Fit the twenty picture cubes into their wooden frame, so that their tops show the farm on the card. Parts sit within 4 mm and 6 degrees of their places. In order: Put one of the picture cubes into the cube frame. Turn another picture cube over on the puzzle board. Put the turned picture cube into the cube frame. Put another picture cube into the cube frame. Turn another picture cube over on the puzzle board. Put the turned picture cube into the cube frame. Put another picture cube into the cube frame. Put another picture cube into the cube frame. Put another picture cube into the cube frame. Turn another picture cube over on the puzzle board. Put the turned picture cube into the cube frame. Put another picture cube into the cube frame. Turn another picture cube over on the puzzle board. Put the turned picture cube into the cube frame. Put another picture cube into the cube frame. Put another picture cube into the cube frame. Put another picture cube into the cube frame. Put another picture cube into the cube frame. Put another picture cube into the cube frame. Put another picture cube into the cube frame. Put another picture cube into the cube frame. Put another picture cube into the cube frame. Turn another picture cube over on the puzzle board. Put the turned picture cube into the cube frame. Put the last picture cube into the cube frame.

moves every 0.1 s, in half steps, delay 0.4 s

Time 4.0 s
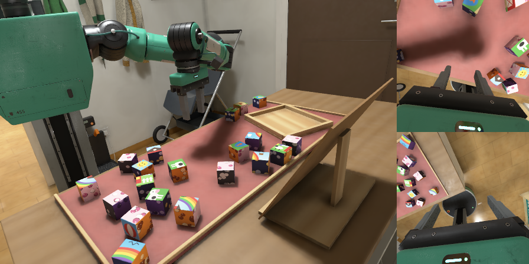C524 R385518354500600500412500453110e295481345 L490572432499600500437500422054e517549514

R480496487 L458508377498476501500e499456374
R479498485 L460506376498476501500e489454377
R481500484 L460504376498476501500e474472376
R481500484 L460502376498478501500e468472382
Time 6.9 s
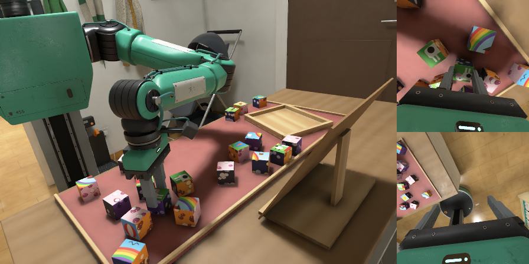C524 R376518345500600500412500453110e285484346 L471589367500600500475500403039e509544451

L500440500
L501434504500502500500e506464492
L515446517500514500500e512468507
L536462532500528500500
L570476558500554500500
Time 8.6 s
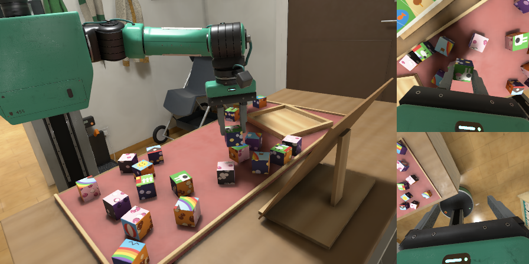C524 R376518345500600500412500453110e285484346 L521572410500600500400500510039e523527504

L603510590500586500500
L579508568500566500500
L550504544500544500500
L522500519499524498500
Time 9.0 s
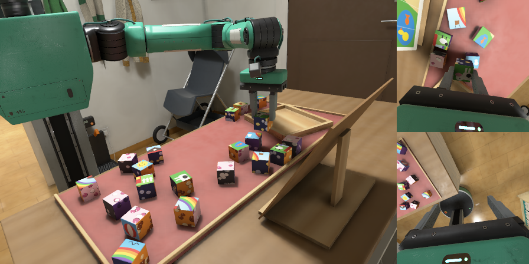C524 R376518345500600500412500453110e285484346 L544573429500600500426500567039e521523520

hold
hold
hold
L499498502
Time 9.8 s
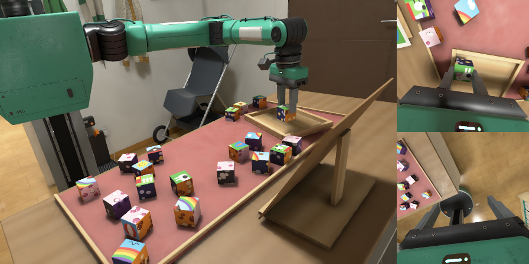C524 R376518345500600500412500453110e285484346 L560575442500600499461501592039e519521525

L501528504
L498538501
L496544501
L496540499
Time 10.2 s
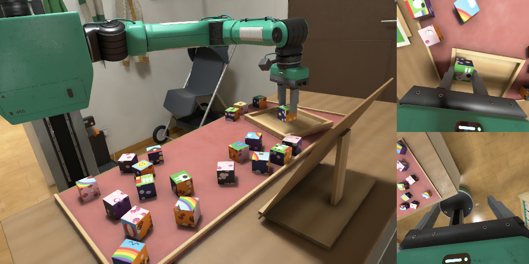C524 R376518345500600500412500453110e285484346 L561577442500600500461500592039e519522525

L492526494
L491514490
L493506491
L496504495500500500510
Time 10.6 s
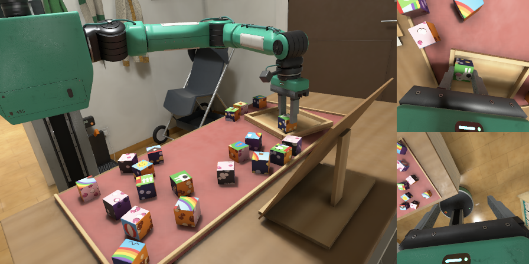C524 R376518345500600500412500453110e285484346 L561585442500600500461500592039e519523525

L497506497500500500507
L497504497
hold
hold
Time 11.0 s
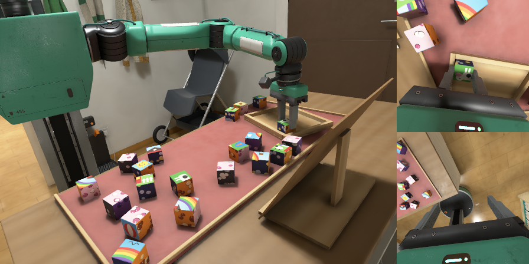C524 R376518346500600500412500453110e285484346 L560587441500600500461500592049e519524524

hold
hold
hold
hold
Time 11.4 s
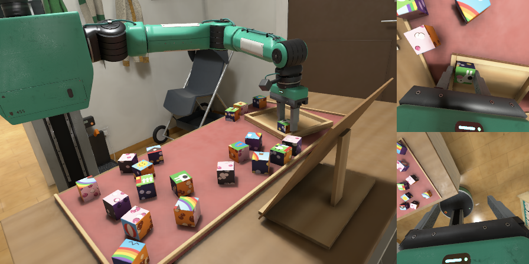C524 R376518345500600500412500453110e285484346 L560588441500600500461500592046e519524524

hold
L496496501
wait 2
L498496501
hold
L498492499
L498470501
L496448499
L481446491500498500500e503488495
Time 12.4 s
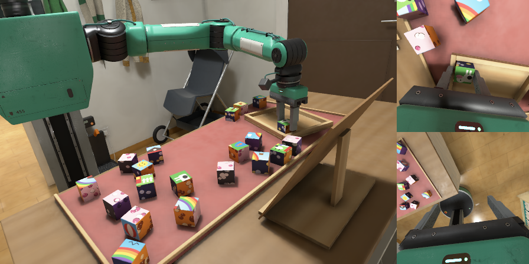C524 R376518345500600500412500453110e285484346 L560588441500600500461500592046e519524524

L459462478501496502508
L428474457500492500500
L403482440502488499500
L387484429500486500500
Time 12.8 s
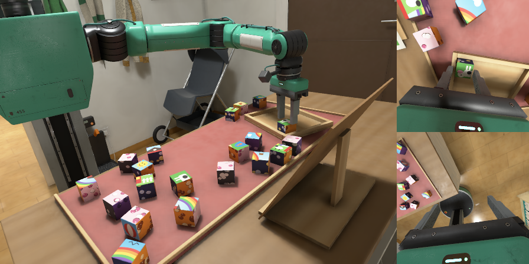C524 R376518346500600500412500453110e285484346 L558579439500600499460501592046e519522524

L385488428500486500500
L385492430500488500500
L386496432500488500500e510514429
L386498432498488501500
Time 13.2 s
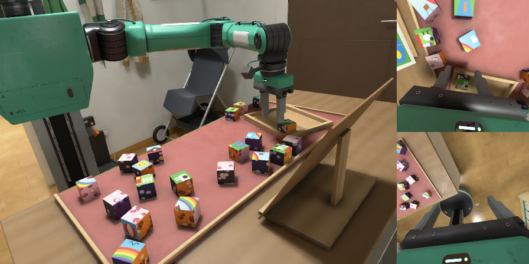C524 R376518345500600500412500453110e285484346 L541576428500600500454500589054e521524518

L387496429498486501500
L387498429501486502500
L387498429500488500500
L388498431498488501500
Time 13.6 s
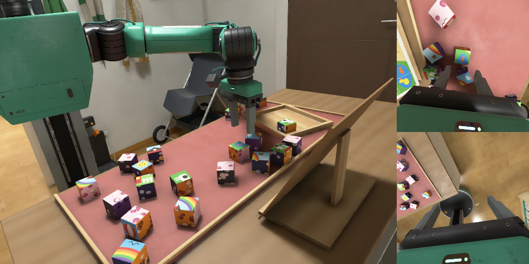C524 R376518345500600500412500453110e285484346 L515575411500600500445500583054e523527505

L386496432498488501500e483518393
L386496432500488500500e478512388
L388498431500488500500
L388502431498486501500
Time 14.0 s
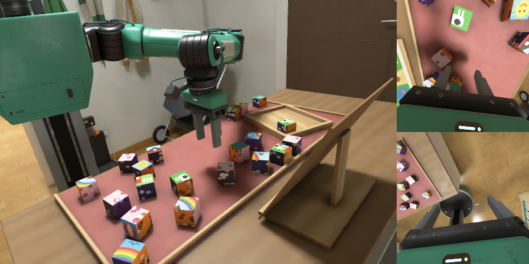C524 R376518345500600500412500453110e285484346 L492575396500600500437500578054e522532485

L388504431498486501500
L388508431498488501500
L393512434498488501500e440512394
L415510449498490501500
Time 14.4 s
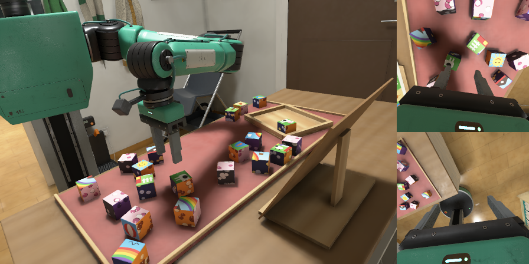C524 R376518345500600500412500453110e285484346 L468576381500600500430500571054e516535462

L443506468498494501500
L476502488
L493500498
L501498502
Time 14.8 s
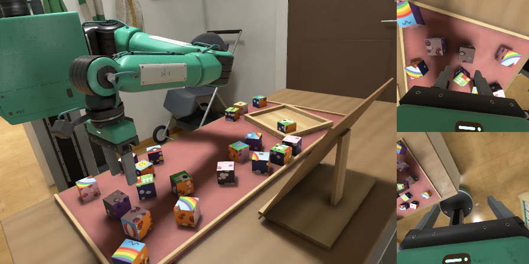C524 R376518345500600500412500453110e285484346 L449578368500600500424500565054e505538442

hold
hold
hold
L501498504
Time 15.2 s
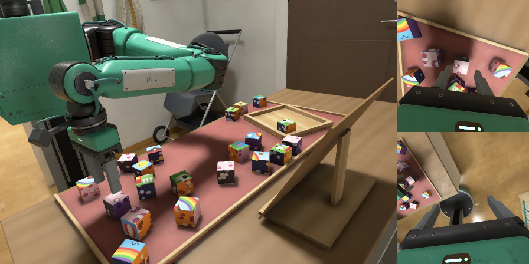C524 R376518345500600500412500453110e285484346 L447578367500600500424500565054e503539439

hold
hold
L501500502
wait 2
L507518502
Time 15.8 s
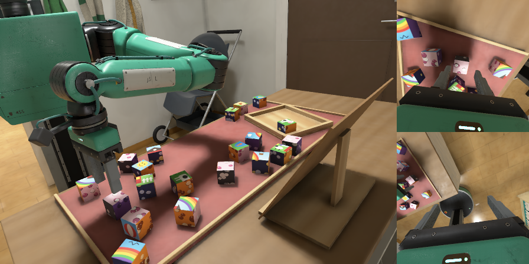C524 R376518345500600500412500453110e285484346 L447578367500600500424500565054e503539439

L511538503
L509546504
L504540501500500500500
L501528502
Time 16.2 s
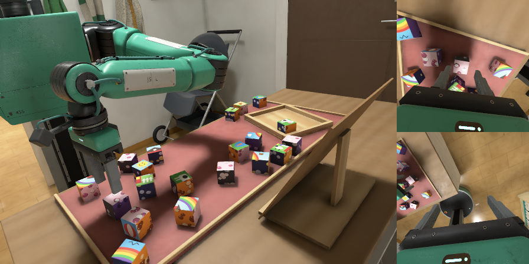C524 R376518345500600500412500453110e285484346 L448581367500600500424500565054e503539440

L499516502500500500481
hold
hold
hold
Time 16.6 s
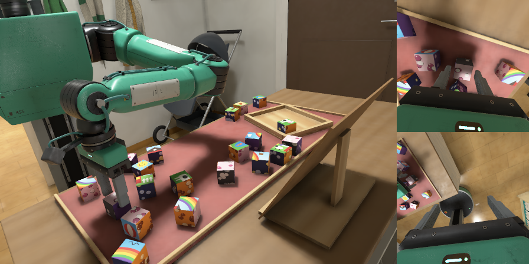C524 R376518345500600500412500453110e285484346 L449589367500600500424500565054e503544441

L501496502
L501480502
L501458502
L501440502
L501434504501496498500e503464489
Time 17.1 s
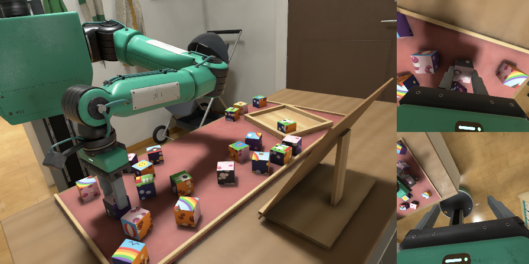C524 R376518345500600500412500453110e285484346 L449589367500600500424500565039e503544441

L511446518503484497500e512454499
L525464537507468494500e520452513
L546478570514440492500e535442538
L562484597523416492500e545430558
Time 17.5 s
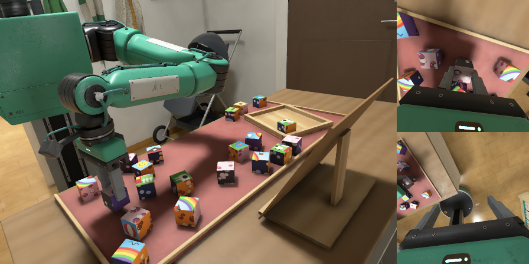C524 R376518345500600500412500453110e285484346 L449579367500600500423500564039e504539440

L570490611529404494500e548450576
L570494613531400498500e542480586
L566498613532400502500e543498602
L563498609529400507500e538506614
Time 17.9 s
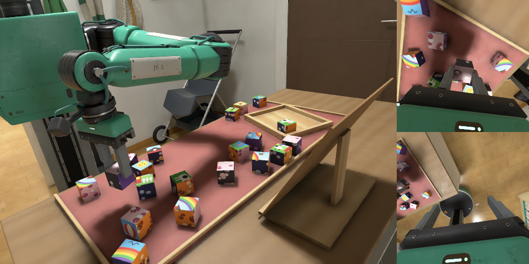C524 R376518345500600500412500453110e285484346 L457573380503599511405500530039e511526448

L561498608528402513500e535506634
L558498604526402518500e526502648
L557500603520400521500e515496662
L556498599517400524500e501496678
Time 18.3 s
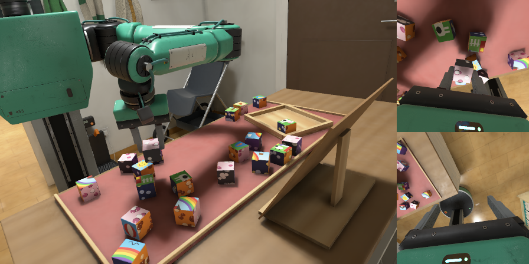C524 R376518345500600500412500453110e285484346 L471573403487595529408500460039e520524469

L557496594512402528500
L560496589508402529500
L561502587502402529500
L560504581497408528500
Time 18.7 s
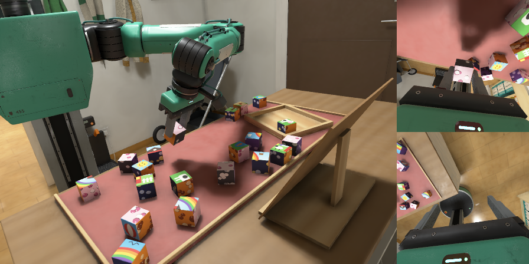C524 R376518345500600500412500453110e285485346 L483573424453586521458499409039e523524504

L548504563496428522500
L532508541497452513500
L514534519499476504500
L504560505498492501509
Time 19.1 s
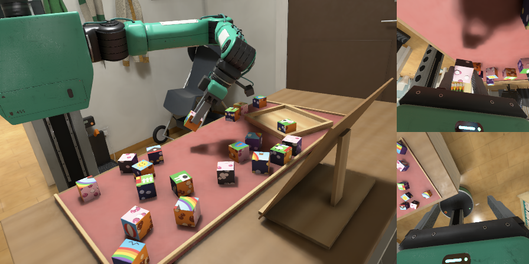C524 R376518346500600500412500453110e285484346 L496573442434573482526499403039e513516541

L498564501
L499552502
L507536509
L516524512
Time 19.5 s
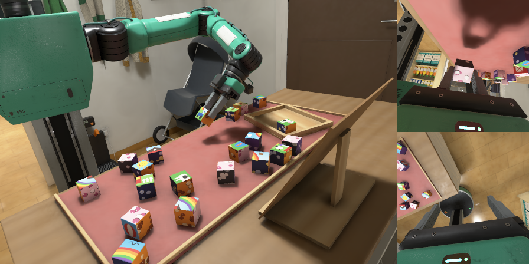C524 R376518345500600500412500453110e285484346 L501580447436568465547500412039e508512549

L522520513
L518524512502500499512
L510516508
L503506503
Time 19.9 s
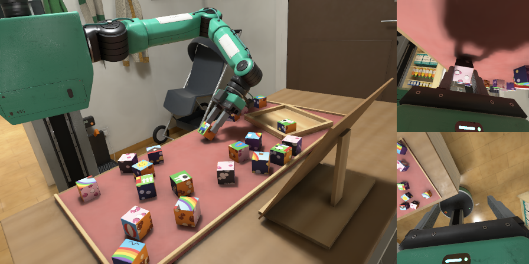C524 R376518346500600500412500453110e286484346 L503588448436568465547499412040e509513547

hold
L496496501
L496494501505500488500
L496494499513500473500
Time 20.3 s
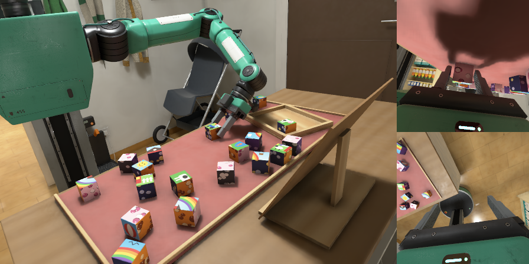C524 R376518345500600500412500453110e286484346 L506592450436568465547500412052e510514546

L494492500525502454500
L493490498533502437500
L495488497534500428500
L497488497533500431500
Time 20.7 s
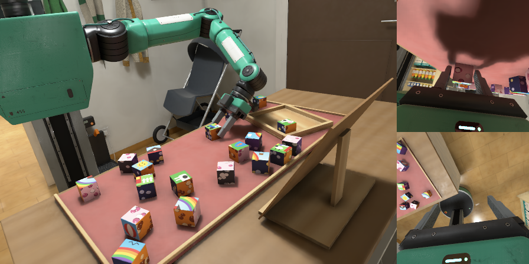C524 R376518346500600500412500453110e285484346 L505592450442575469547500412052e509513547

L499490498526500443500
L501492498518500460500
L500494500511498478500
hold
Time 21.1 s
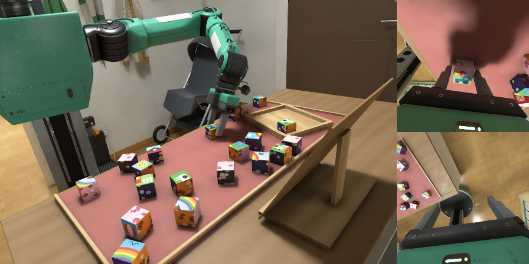C524 R376518345500600500412500453110e285484346 L504590450482598491547500412052e511514544

hold
hold
hold
hold
